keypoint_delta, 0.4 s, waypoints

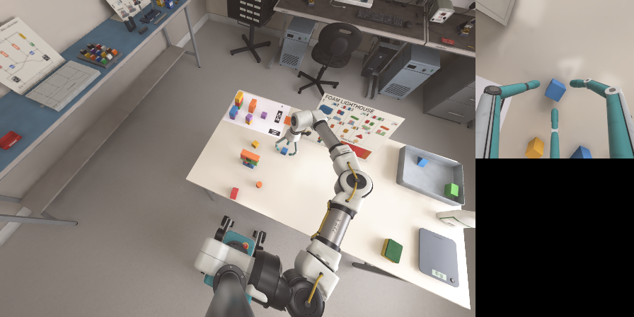R 293 940 494, 1 100 0, -46 0 -89, 70, tips 0 -41 200, 36 21 200, -36 21 199. Camera 988, 0 91 42, 100 0 0

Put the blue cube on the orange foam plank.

R499522500484500470517500532t500520500i483491500m516491500
